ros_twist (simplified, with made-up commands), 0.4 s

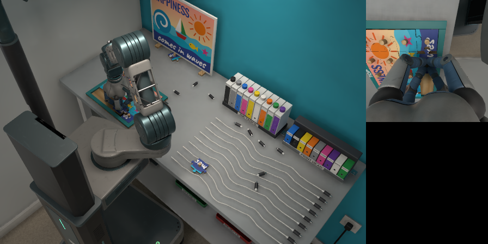R 289 181 48, 0 -1 -100, -63 78 0, 6, tips 0 -13 157, 13 0 157, 0 13 157, -13 0 157. Base. Camera -429 -682 1270, 51 37 -77, 60 -80 1

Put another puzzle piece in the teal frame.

twist: {linear: {x: -0.002, y: -0.002, z: -0.016}, angular: {x: 0.00, y: 0.00, z: 0.00}}
gripper: {position: 0.000}
thumb: {thumb_x: 0.000, thumb_y: 0.000, thumb_z: 0.000}
index: {index_x: 0.000, index_y: 0.000, index_z: 0.000}
middle: {middle_x: 0.000, middle_y: 0.000, middle_z: 0.000}
ring: {ring_x: 0.000, ring_y: 0.000, ring_z: 0.000}
cmd_vel: {linear: {x: 0.000, y: 0.000}, angular: {z: 0.000}}
